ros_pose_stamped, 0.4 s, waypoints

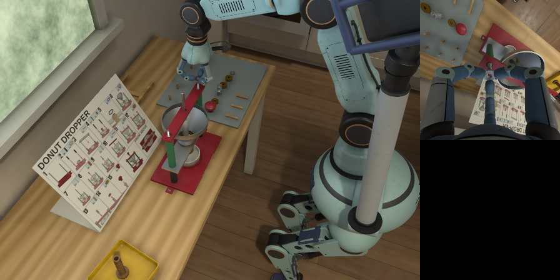R 479 -13 276, 0 1 -100, 1 100 1, 17, tips 0 -18 132, 14 8 132, -14 8 132. Base. Camera 86 862 1120, 24 -60 -77, -93 -37 0
pose: {position: {x: 0.4786, y: -0.0127, z: 0.2762}, orientation: {x: 0.004, y: 1.000, z: 0.005, w: 0.001}}
gripper: {position: 0.0174}
thumb: {thumb_x: 0.0000, thumb_y: -0.0178, thumb_z: 0.1322}
index: {index_x: 0.0141, index_y: 0.0081, index_z: 0.1319}
middle: {middle_x: -0.0140, middle_y: 0.0080, middle_z: 0.1322}
base: {forward: 0.0000, left: 0.0000, turn_left: 0.000}

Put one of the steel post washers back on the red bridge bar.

pose: {position: {x: 0.4789, y: -0.0120, z: 0.2418}, orientation: {x: 0.010, y: 1.000, z: 0.002, w: 0.001}}
gripper: {position: 0.0031}
thumb: {thumb_x: 0.0000, thumb_y: -0.0120, thumb_z: 0.1290}
index: {index_x: 0.0062, index_y: 0.0039, index_z: 0.1269}
middle: {middle_x: -0.0060, middle_y: 0.0030, middle_z: 0.1269}
base: {forward: -0.0003, left: 0.0004, turn_left: 0.000}
